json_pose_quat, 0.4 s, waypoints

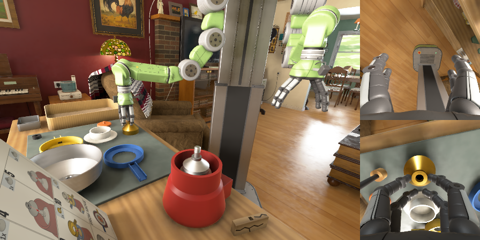R 217 -575 70, 0 0 -100, 81 59 0, 31, tips 18 -24 146, 18 23 147, -18 12 147, -18 -12 147. L 368 122 245, 0 0 -100, 0 -100 0, 126, tips 18 74 147, 18 -74 147, -18 -74 147, -18 74 147. Base. Camera 1024 -211 395, -93 -11 -34, -13 99 4
{"right": {"position": [0.217, -0.575, 0.070], "rotation": [0.000, -0.455, -0.890, 0.002], "gripper": 0.031, "thumb": [0.018, -0.024, 0.146], "index": [0.018, 0.023, 0.147], "middle": [-0.018, 0.012, 0.147], "ring": [-0.018, -0.012, 0.147]}, "left": {"position": [0.368, 0.122, 0.245], "rotation": [0.000, -1.000, 0.000, 0.001], "gripper": 0.126, "thumb": [0.018, 0.074, 0.147], "index": [0.018, -0.074, 0.147], "middle": [-0.018, -0.074, 0.147], "ring": [-0.018, 0.074, 0.147]}, "base": [0.000, 0.000, 0.000]}

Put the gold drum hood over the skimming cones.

{"right": {"rotation": [0.001, -0.449, -0.894, -0.002], "gripper": 0.024, "thumb": [0.018, -0.020, 0.145], "index": [0.018, 0.016, 0.144], "middle": [-0.018, 0.003, 0.144], "ring": [-0.018, -0.001, 0.144]}, "left": {"position": [0.368, 0.123, 0.244], "rotation": [0.000, -1.000, 0.000, 0.000]}}
